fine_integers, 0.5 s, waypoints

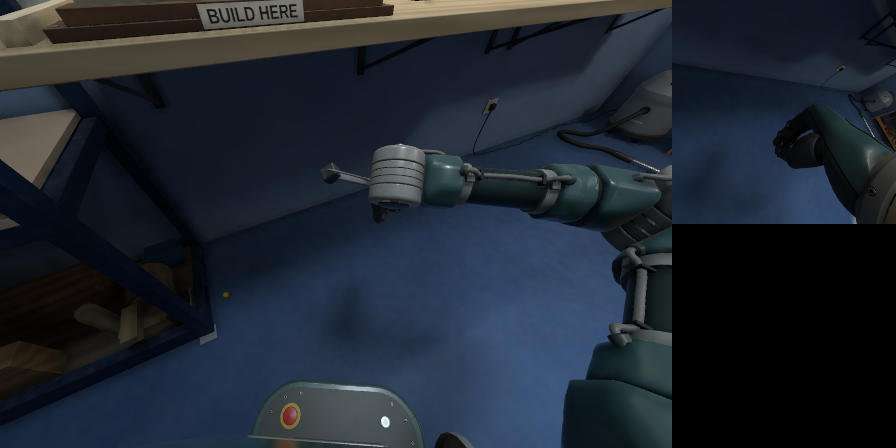R 486 -79 550, 1 -1 -100, 97 -24 1, 0, tips 15 42 124, 23 51 125, 6 50 125, -10 41 60, -22 41 55. Base. Camera 130 2 934, 65 4 -76, 5 -100 0
48604,-7890,54992,24606,19299,55,0,1513,4188,12388,2338,5109,12543,591,5029,12487,-1042,4098,6015,-2168,4071,5492,0,0,0

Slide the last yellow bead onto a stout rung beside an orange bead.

48539,-7845,42501,24601,19300,42,0,1526,4520,12281,2344,4969,12410,652,4877,12399,-1059,4107,5991,-2038,4033,5502,4,-21,1
